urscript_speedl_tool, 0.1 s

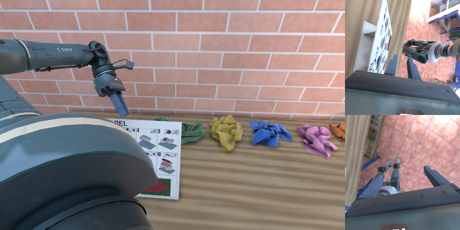R 420 167 -154, 0 100 0, 59 0 -81, 110. L -157 303 456, 43 76 -48, -7 -50 -86, 26. Base. Head 54 34. Camera 640, 0 57 82, 100 0 0

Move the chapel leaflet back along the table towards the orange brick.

halt
